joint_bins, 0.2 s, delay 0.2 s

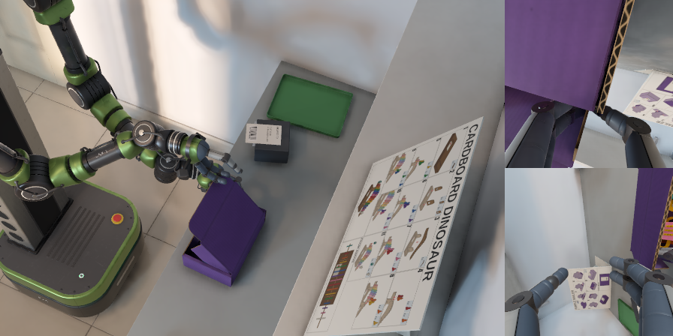R joints -37 15 100 -72 -36 -116, 678 66 1084, 86 6 -50, -50 1 -86, 59, tips 0 -39 145, 12 38 146, -12 38 147. L joints -19 4 77 -83 -46 2, 691 111 885, 97 -22 -13, 21 97 -14, 0, tips 0 8 142, 12 -4 141, -12 -8 145. Torso joints 638. Base. Camera 1024 -696 2471, -18 49 -85, 92 40 4

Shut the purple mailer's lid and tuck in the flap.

126 124 129 123 127 134 122 128 128 128 128 128 128 128 128 128 128 128 128 128 128 128 0 128 128 128 128 128 128 128 128 128 128 128 128 128
